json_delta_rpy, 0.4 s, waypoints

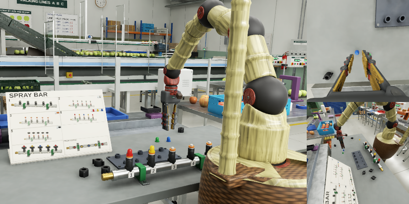R 690 -93 936, -1 1 -100, 1 100 1, 30. Base. Camera -601 763 1337, 85 -50 -18, -50 -87 4

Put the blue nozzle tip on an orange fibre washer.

{"arm": {"position": {"x": 4.8, "y": -3.1, "z": -45.2}, "rotation": {"roll": -0.5, "pitch": -0.7, "yaw": 0.0}}, "base": {"forward": 0.2, "left": 0.0, "turn_left": 0.0}}
